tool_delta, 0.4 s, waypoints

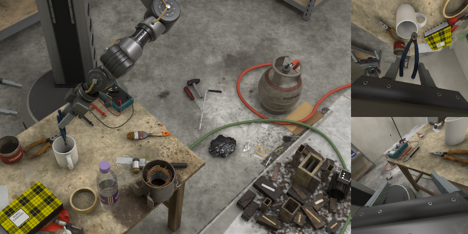R -556 1324 1129, 91 41 10, 2 18 -98, 110. L -321 1167 917, -64 73 -22, 7 -22 -97, 47. Camera 1398, 3 78 63, 100 -4 0

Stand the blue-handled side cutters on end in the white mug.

R500500500 L494502504500496467490
